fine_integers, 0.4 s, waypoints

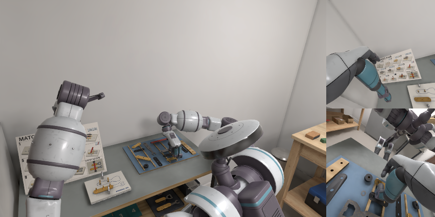R 607 -207 36, -3 2 -100, -96 28 3, 13, tips 24 35 133, 26 82 135, 8 54 92. L 660 396 449, 24 -8 -97, -97 -4 -24, 119, tips 22 14 152, 30 -130 154, 6 -130 154. Base. Camera -163 690 884, 64 -65 -40, -70 -71 3
60724,-20715,3610,18747,-25045,-535,1327,2380,3457,13271,2569,8216,13501,828,5431,9231,65953,39637,44915,-21564,20999,-3514,11900,2150,1368,15189,2991,-12964,15358,582,-13014,15448,0,0,0

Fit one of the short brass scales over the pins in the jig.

60703,-20735,3091,18718,-25054,-447,1334,2366,3452,13268,2539,8208,13489,801,5452,9214,65922,39702,44923,-21565,20998,-3517,11900,2150,1368,15189,2991,-12964,15358,582,-13014,15448,-11,-14,1
